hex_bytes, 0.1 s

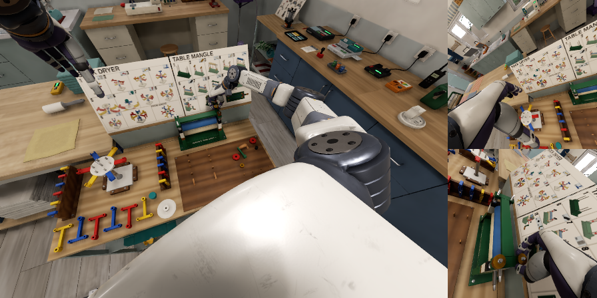R -43 572 647, 0 100 0, -97 0 24, 17, tips 12 30 124, 24 60 125, 7 65 125, -10 40 60, -21 40 55. L -317 213 334, 0 100 0, 63 0 -78, 96, tips 15 12 123, 21 -106 124, 4 -106 125, -13 -107 122, -28 -104 102. Base. Head -39 57. Camera 781, 0 84 54, 100 0 0

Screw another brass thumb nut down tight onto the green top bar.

7F67F97FF80B7FE816F94800800800800800800800800800800800800800800800800800800800800800000800800800800800800800800800800800800800800800800800800800800
